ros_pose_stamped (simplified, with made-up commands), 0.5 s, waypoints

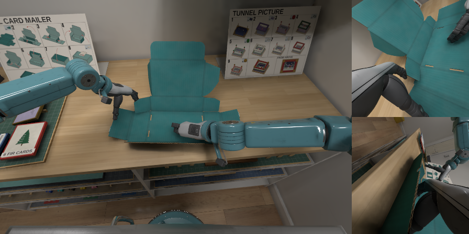R 454 -51 14, 53 -6 -85, 20 98 5, 84, tips 12 -5 123, 18 97 125, 4 92 125. L 536 198 46, -18 5 -98, -80 57 17, 96, tips 15 12 123, 21 -105 125, 4 -107 125. Base. Head 0 54. Camera 146 -1 536, 58 0 -81, 0 -100 0
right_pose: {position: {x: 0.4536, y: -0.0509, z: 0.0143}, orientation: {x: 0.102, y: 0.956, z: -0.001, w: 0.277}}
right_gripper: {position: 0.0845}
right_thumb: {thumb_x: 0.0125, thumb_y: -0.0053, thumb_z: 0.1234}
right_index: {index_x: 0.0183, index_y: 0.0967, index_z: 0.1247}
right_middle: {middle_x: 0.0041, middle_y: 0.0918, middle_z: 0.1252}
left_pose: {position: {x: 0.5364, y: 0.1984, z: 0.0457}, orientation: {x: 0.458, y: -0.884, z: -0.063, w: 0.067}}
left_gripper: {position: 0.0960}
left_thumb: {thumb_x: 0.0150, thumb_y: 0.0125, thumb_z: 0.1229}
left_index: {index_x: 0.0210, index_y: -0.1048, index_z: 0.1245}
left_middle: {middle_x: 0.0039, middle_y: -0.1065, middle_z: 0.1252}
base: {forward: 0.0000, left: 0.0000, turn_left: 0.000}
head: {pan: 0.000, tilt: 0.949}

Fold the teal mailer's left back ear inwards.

right_pose: {position: {x: 0.4545, y: -0.0518, z: 0.0074}, orientation: {x: 0.102, y: 0.958, z: -0.010, w: 0.269}}
right_gripper: {position: 0.0696}
right_thumb: {thumb_x: 0.0156, thumb_y: 0.0011, thumb_z: 0.1243}
right_index: {index_x: 0.0213, index_y: 0.0945, index_z: 0.1254}
right_middle: {middle_x: 0.0041, middle_y: 0.0916, middle_z: 0.1252}
left_pose: {position: {x: 0.5119, y: 0.1888, z: 0.0470}, orientation: {x: 0.371, y: -0.928, z: -0.037, w: 0.016}}
left_thumb: {thumb_x: 0.0153, thumb_y: 0.0115, thumb_z: 0.1233}
left_index: {index_x: 0.0210, index_y: -0.1068, index_z: 0.1235}
left_middle: {middle_x: 0.0041, middle_y: -0.1068, middle_z: 0.1252}
base: {forward: 0.0000, left: 0.0003, turn_left: 0.000}
